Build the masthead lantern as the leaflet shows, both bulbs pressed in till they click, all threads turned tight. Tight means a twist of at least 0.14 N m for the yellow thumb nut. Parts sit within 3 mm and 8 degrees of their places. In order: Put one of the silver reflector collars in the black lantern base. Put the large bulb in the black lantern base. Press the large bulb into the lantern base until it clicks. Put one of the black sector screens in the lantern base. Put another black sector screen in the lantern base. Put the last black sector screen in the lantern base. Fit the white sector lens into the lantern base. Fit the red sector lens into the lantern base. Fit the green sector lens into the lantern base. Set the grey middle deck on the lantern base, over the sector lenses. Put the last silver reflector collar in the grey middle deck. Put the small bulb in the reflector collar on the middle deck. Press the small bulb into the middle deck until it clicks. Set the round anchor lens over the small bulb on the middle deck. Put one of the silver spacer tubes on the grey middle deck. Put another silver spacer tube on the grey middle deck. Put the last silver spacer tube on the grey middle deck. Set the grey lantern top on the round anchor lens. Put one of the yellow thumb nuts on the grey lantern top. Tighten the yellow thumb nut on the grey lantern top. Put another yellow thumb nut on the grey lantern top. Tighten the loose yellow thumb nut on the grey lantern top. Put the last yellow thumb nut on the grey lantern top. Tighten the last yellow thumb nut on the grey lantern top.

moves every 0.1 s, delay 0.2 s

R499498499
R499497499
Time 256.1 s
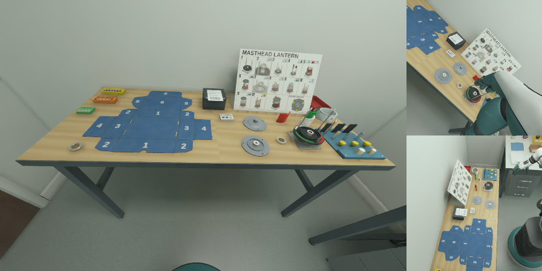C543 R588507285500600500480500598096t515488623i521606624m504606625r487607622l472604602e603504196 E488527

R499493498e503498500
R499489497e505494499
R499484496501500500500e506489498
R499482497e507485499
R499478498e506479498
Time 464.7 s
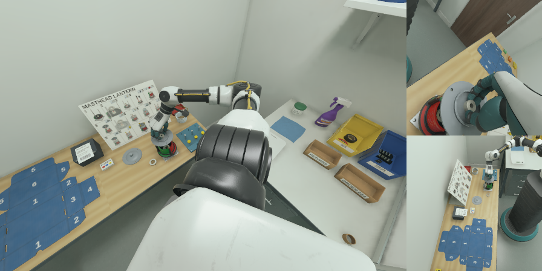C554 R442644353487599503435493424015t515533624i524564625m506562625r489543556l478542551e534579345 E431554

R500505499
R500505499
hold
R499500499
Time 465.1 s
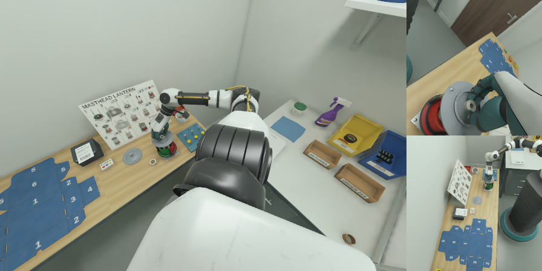C554 R441647353486599503435493424015t515533624i524564625m506562625r489543556l478542551e534583344 E431554

Rt500516495i499492497
hold
hold
R500506498
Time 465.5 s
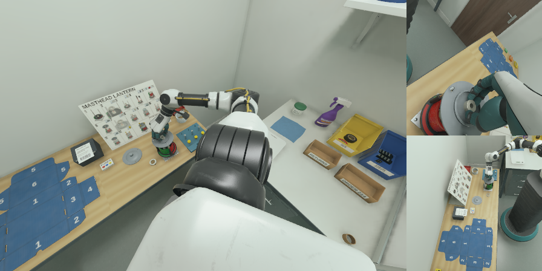C554 R441647353486599503435493424015t514533624i524563625m506562625r489543556l478542551e533584343 E431554

R500514498
R500520499
R499520499
R499519499
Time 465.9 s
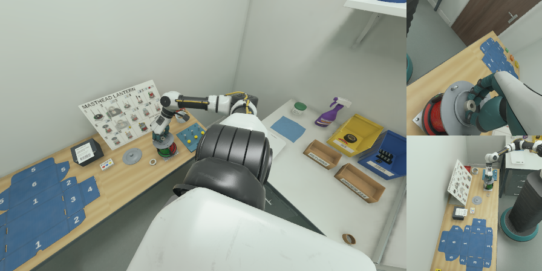C554 R441651353487599503435493424015t514533624i524563625m506562625r489543556l478542551e533588342 E431554

R499517499
R500510499500500499500
hold
hold
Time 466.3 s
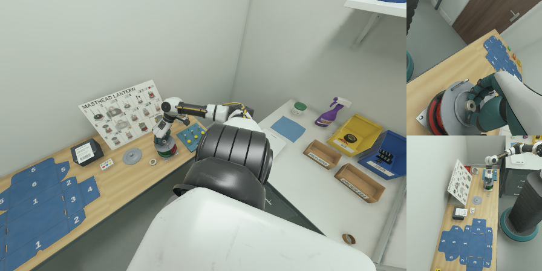C554 R441659353487599503435493424015t514533624i524563625m506562625r489543556l478542551e531596337 E431554

Rt501512497i499494499m500493497
Rt500504499i500498500m500498499
Rt500499500i500501500m500501500
Rt500497500i500503500m500503500
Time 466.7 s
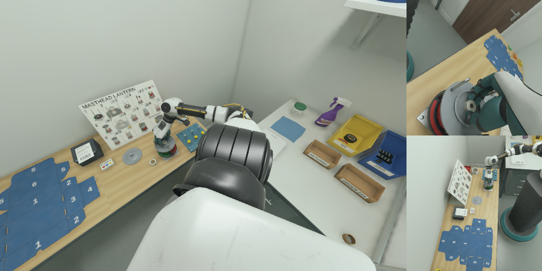C554 R441659353487599503435494424016t514532624i524563625m507562625r489543556l478542551e530598336 E431554

Rt500495500i500505500m500505500
Rt500494500i500506500m500507500r500499502l500499504
Rt501496500i500502500m500504500r500498506l500499503
Rr501498506l501498505
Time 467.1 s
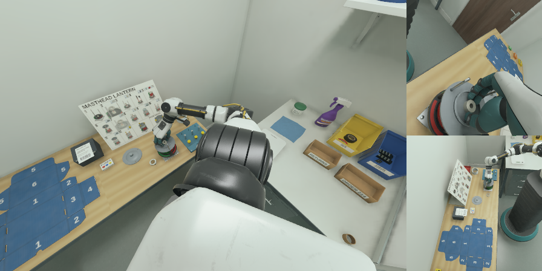C554 R441659353487599503435494424024t514528624i524568625m507566626r489543556l478542551e530598336 E431554

Rr500500502l500500503
Rr500500502l500501503
R500497499r500500502l500500502
R500489499
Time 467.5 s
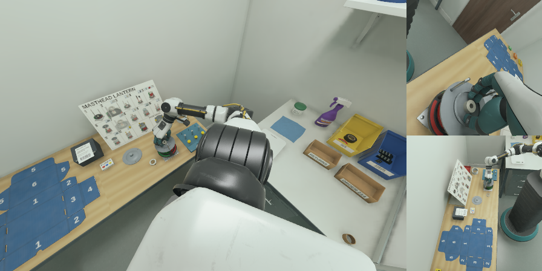C554 R441659353487599503435494424029t515525624i524569625m507569626r490541562l478540556e530598336 E431554

R499480499r500500502
R499469499r500500502l501500501
R500462499r500500502
R500464499
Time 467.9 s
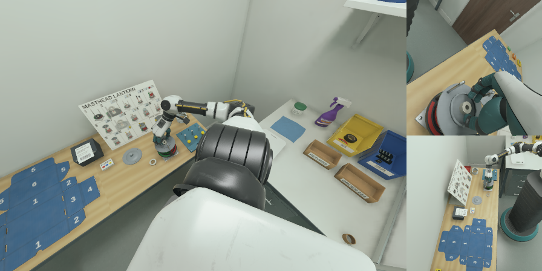C554 R441655353487599503435494424029t515525624i524569625m507569626r490540564l478540558e531594338 E431554

R499471498l500499501
R499484498
hold
R500498499
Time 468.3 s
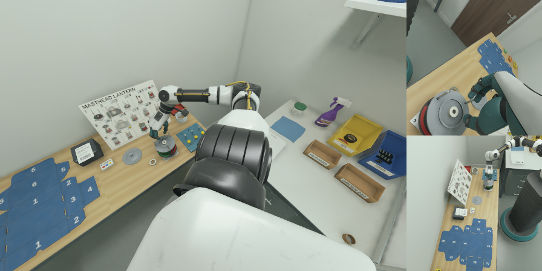C554 R441642353487599503435494424029t515525624i524569625m507569626r490540566l479539559e534579345 E431554

hold
hold
hold
Rt500499500i499502501m500499499
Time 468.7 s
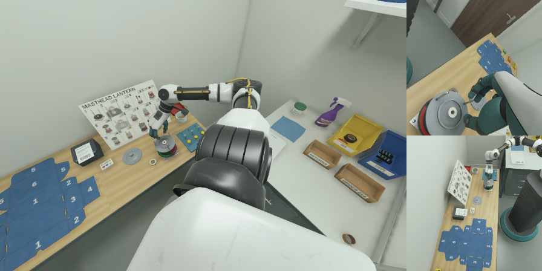C554 R441641353487599503435494424029t515525624i524569625m507569626r490540566l478539559e534576346 E431554

Rt500491501i498511502m499491494
Rt500478502i496524502m498478478
Rt500469499i495530498m499479464
Rt501473497i494524496m502488462
Ri495512497m501496474
Ri497504498m500499489
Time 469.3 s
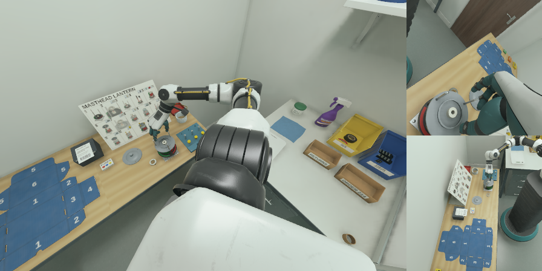C554 R441641353487599503435494424051t515504626i520593627m505548602r490540566l478539559e534576346 E431554

Rm500499495
hold
hold
R493501494500508500500t500506501i500498500
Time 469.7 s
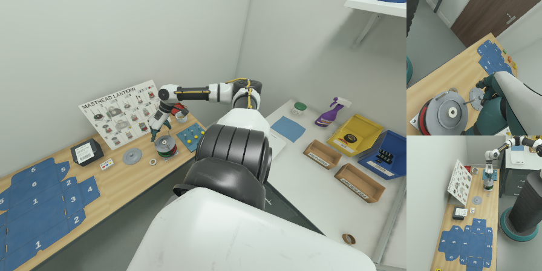C554 R441641353487599503435494424070t516488623i515602625m506544576r490540566l478539559e534576346 E431554

R487504487501516499500t500517501i500489500
R481507480501523498500
R477508477502526499500t500512500i500493499
R475509476502528499500t500506500i500491499
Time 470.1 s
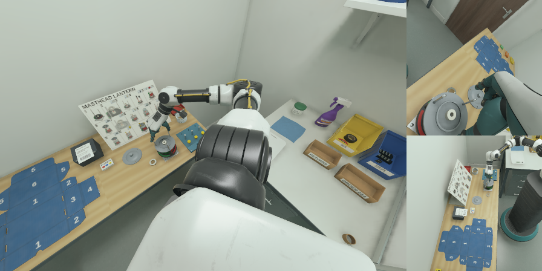C554 R439643351488599504428494431059t516496624i515596627m506544575r490540566l478539560e535578345 E431554

R475509477502527499500t500507500i500495500
R476509478501526499500i500495500
R477512479501526499500t500501500i500499500
R478521481501525498500t500504500i500494500m500500499r500500499l501500499
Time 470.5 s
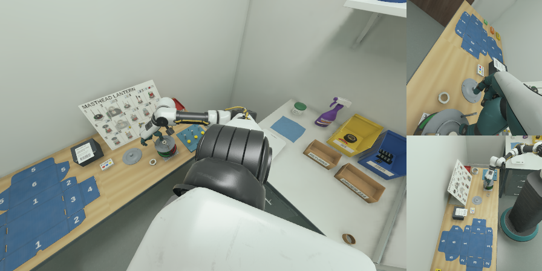C554 R430646343493599509408497461040t516509624i515584625m506544575r490540566l478539560e532603331 E431554

R480531483501522498500t499500500i500499500r500499500l501500500
R488542488501513498500t500507500i500493500m500500499r500500499l500500499
R496548495t500501500i499500500m500500501r500500501l500500501
R501545499501501499500i500501500m500500501
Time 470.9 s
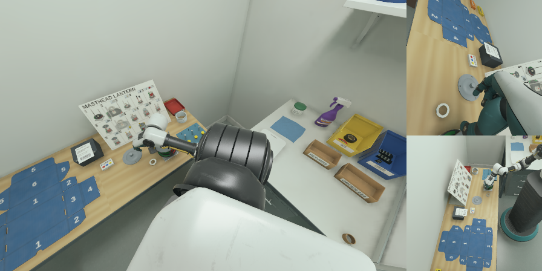C554 R422655336498599511400499494034t515513624i515580625m506544574r490540566l479539559e517626304 E431554

R501533500t500498500
R500517500i500501500
hold
hold
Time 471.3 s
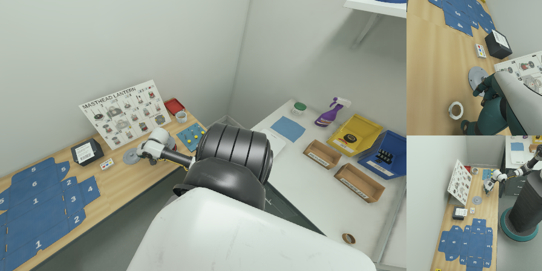C554 R421672335500599512400500499033t515514624i515580625m506544575r490540566l479539560e515630294 E431554

hold
R500500499
R499510499
R499521498
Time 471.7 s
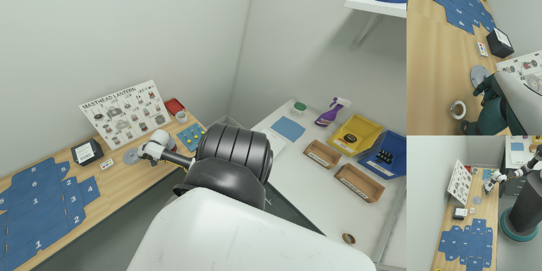C554 R421673335500599512400500499033t515514624i515580625m506544575r490540566l479539560e515630293 E431554

R499527499
R500525499
R500516499
hold
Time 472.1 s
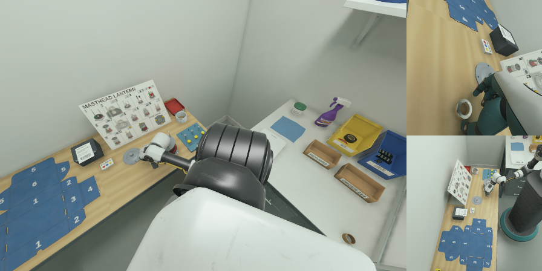C554 R421680335500599512400500499034t515514624i515580625m506544575r490540566l479539560e514631291 E431554

hold
hold
Rt500505500i500495500
hold
Rt500505500i500495500
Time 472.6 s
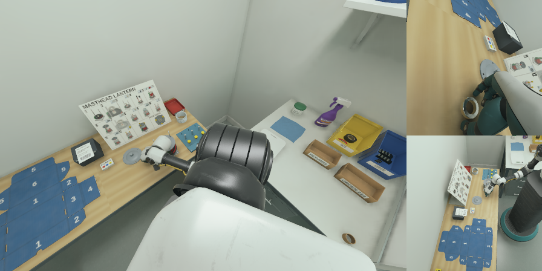C554 R421685335500599512400500499033t515514624i515580625m506544575r490540566l479539560e513631291 E431554

Rt500504500i500495500
Rt500504500i500494500
Rt500504500
Rt500504500i500494500
Rt500499500i500496500
